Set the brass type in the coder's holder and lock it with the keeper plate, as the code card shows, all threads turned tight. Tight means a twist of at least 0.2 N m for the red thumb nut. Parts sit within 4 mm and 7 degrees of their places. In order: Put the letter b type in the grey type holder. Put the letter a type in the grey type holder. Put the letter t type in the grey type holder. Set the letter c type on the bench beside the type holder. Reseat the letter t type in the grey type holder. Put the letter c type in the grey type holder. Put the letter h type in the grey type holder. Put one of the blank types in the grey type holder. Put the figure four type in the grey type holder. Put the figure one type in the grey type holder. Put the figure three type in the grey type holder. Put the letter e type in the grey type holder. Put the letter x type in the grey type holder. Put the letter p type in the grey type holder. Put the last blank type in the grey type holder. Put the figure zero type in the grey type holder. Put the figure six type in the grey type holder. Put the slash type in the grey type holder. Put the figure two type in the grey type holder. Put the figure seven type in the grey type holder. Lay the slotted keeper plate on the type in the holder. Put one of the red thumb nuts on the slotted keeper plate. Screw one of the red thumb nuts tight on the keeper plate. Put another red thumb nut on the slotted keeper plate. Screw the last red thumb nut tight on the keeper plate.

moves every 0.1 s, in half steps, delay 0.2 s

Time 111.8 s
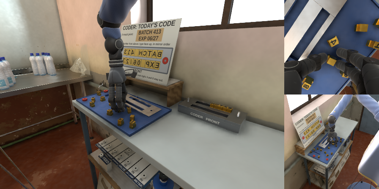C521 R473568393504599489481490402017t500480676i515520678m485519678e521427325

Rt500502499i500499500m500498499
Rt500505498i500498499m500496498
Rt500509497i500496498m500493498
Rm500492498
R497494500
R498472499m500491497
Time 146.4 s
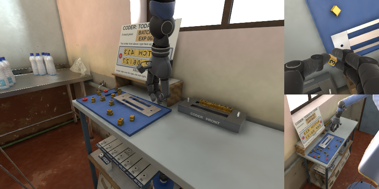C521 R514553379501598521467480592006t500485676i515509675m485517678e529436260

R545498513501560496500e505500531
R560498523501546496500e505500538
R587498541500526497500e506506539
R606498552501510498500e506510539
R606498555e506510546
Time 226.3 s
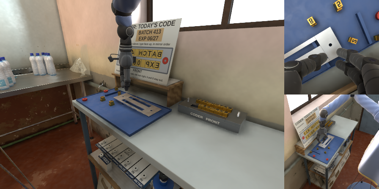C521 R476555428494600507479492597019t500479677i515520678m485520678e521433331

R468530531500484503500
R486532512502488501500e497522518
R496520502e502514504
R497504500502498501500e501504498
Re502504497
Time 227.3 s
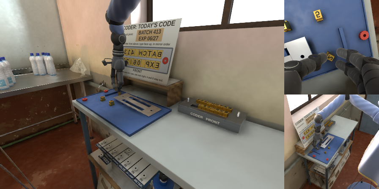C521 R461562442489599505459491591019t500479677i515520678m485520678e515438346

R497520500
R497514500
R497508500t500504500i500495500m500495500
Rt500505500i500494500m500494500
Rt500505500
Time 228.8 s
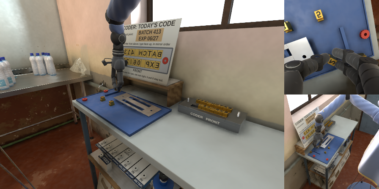C521 R463559440491599507463490592007t500484675i515510676m485517678e516436342

R589494401506528495500e540506373
R589498401505532494500e534506371
R587498400506534492500e526508373
R586498402504532491500e521512376
R588498403504532491500e514510379
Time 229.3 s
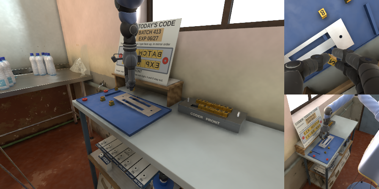C521 R483553420497599514483486598007t500484676i515510676m485517678e527433310

R594498405504532491500e507508381
R597496410501530491500e504510386
R602498418501526491500e500518398
R610500434500522493500e497514416
R617500454500518493500e497514436
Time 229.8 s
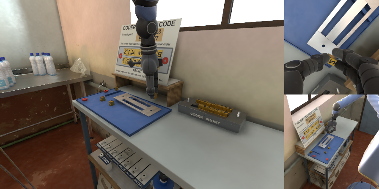C521 R511553391510598518514481597007t500484676i515510676m485517678e530435278

R617498489501510496500e499512477
R610500516500504497500e503510510
R592502533e506510526
R571508532e506512529
R540518519
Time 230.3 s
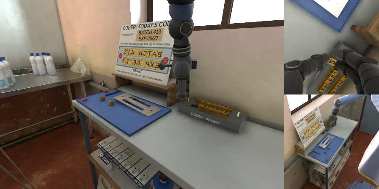C521 R542554383515597517526480594007t500484676i515510676m485517678e530438266

R514524508
R500516503
hold
hold
hold
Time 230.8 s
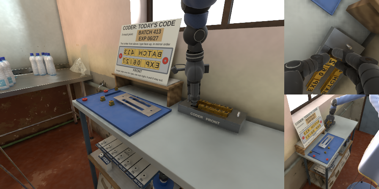C521 R552559387516597517526480594007t500484676i515510676m485517678e531441270

hold
hold
R500500497502500501500
R503502492503500502500
R503504492
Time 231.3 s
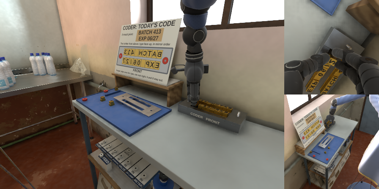C521 R552559387516597517525479594007t500484676i515510676m485517678e531441270

R500504497
R496502499
Rm500490496
R498498499496502502500
R500502500491502509500
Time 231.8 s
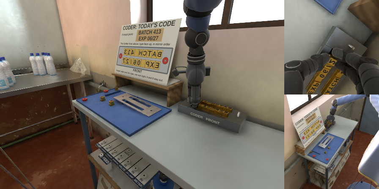C521 R553561386515597518526478594006t500485676i515510676m485517678e531443268

R502504504489502512500
R502504504489502512500
R502502504490502510500
R502502501491502509500e501496540
R500500500
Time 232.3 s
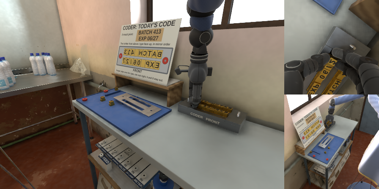C521 R554562386507599511529488595006t500485675i515510676m485517678e531442274

R498500499497502500500
R498500499
hold
Rt500503499m500492497
Rt500501500m500497499
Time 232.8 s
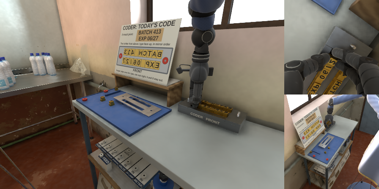C521 R554562387504600507530492595006t500485675i515510676m485517678e531441279

Rt500499500i500501500m500501500
Rt500498500i500502500m500502500
Rt500497500i500504500m500502500
Ri500503500
Rt500497500
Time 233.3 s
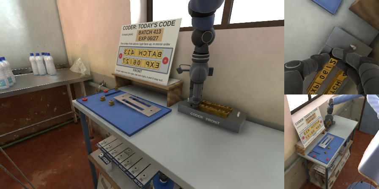C521 R554562387504600507530492595008t500485675i515511676m485520679e531441279

Rt500496501
R496494499
R494476498m500499500
R482456494
R444460482i500503501
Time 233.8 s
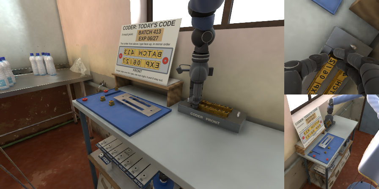C521 R554562386504600507530492595013t500481675i515513676m485521678e531441279

R404476469500498500500i500504502e497494460
R384488475500494500500t500499501i500505502e497496470
R387492492500486503500e498496489
R410498509501470506500t500499501i500503501e500502503
R433498518503454507500e501502506
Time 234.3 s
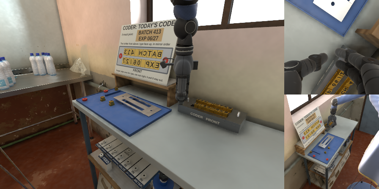C521 R537555382505600508528491595015t500480676i515516677m485520678e530437271

R444500523503444510500t500499500e502504511
R445498524505440511500i500501500e501502516
R447496528503434512500
R449496530502430511500
R451498534499428512500
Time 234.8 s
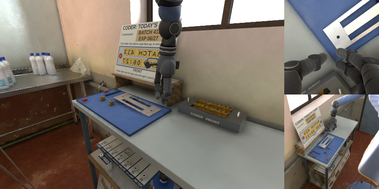C521 R517555386494599510483489598018t500479677i515519678m485520678e530436274

R450498535498426513500e496486576
R451498536496422512500e492478593
R453496538495418511500e487474607
R452496539492416511500e478472625
R452498539490416510500e467468637
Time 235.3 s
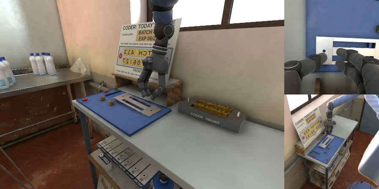C521 R505555394480598500430485570019t500479676i515520678m485520678e529433291

R451498541489416509500e456464646
R452498539488416506500e445462650
R452498539488416503500
R451498536487416501500
R451498536486418499500
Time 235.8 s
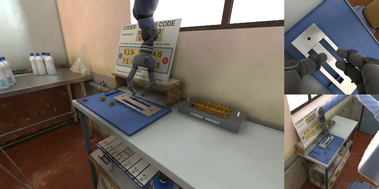C521 R492555404481594473402479496019t500479676i515520678m485520678e519423326

R450498535485416497500e403464637
R449498537486414495500e393458627
R447498536487414493500
R447498536487414491500
R447498536488414489500
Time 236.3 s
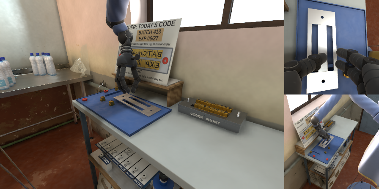C521 R480555414511590457432475431019t500478676i515520678m485520678e496412361

R448498534491416489500
R448498534494418488500e409470557
R450498535497422488500e413470548
R450500535498424489500e422476540
R453500535499428487500
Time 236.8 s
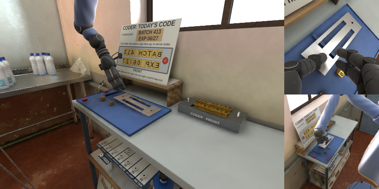C521 R469555422545584470490471405019t500478676i515520678m485520678e469404382

R454500536501430488500e471502519
R459500537503434490500e501516508
R463502537504438491500
R464500543506444492500
R465500549505450494500e522522501
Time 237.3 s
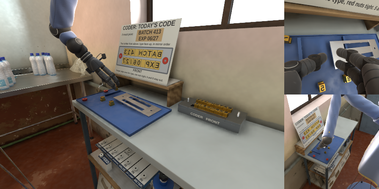C521 R457555434562578510552468421019t500478676i515520678m485520678e455401389

R476502567504466495500e542542501
R493508591504484498500
R506508601503496500500
R514508589e513538512
R514512562e536554504
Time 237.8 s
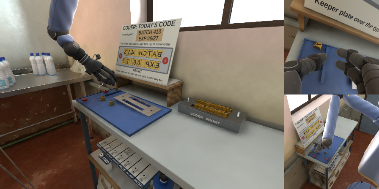C521 R451557453559574531573466440019t500478676i515520678m485520678e457406392

R511520535e539558504
R508520513e525540503
R502508504
hold
hold
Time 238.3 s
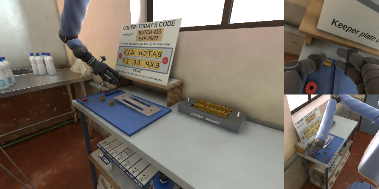C521 R454561465559574531573467440019t500478676i515520678m485520678e461417394

R498500499
R500510497
R500520497500498500500
R498524499
R498520499
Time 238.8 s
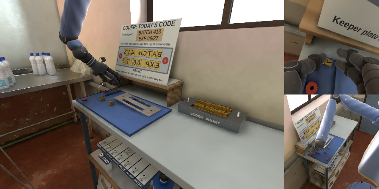C521 R454563465559574531573467440019t500478676i515520678m485520678e462418395

R498514499
R498508499t500504500i500496500m500495500
Rt500505500i500495500m500494500
Ri500495500
Rt500501500i500499500m500498499
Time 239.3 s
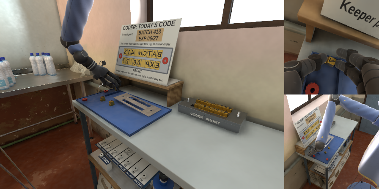C521 R454567465559574532573467441018t500479676i515519678m485519678e462422396

Rt500503498i500499499m500496498
Rt500507497i500497498m500494497
R498494499t500508496i500496498m500493497
R498472499t500508497i500495498m500492497
R503452492i500497499
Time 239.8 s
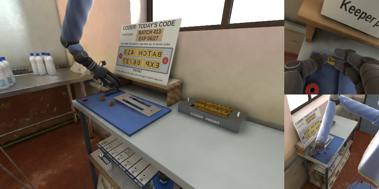C521 R454567465559574532573467441010t500483676i515514677m485516678e462422396

R530454462500504500500t500506498
R560470427500508500500
R581486406502510501500e566476439
R587494397500512500500e569480436
R586498395500514500500e567484435
